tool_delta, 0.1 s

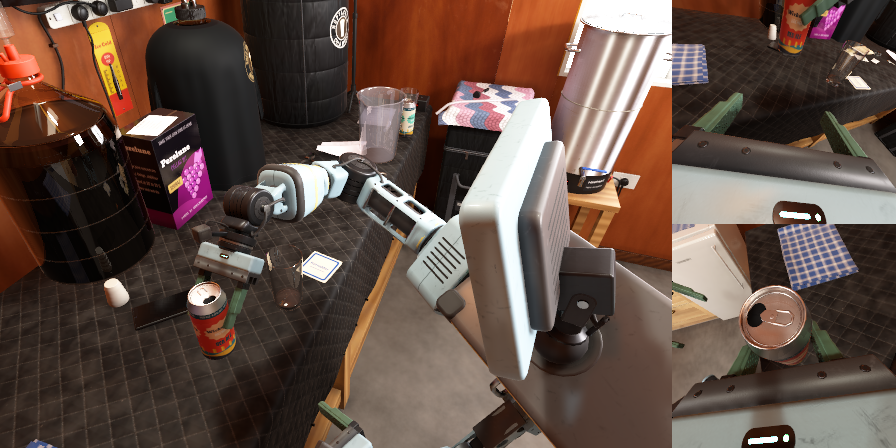R -222 582 491, -29 67 -68, -92 0 39, 64. L -63 642 308, -62 37 70, 75 0 66, 110. Camera 789, 0 61 79, 100 0 0

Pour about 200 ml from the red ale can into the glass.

R491527466501500499494 L500500500
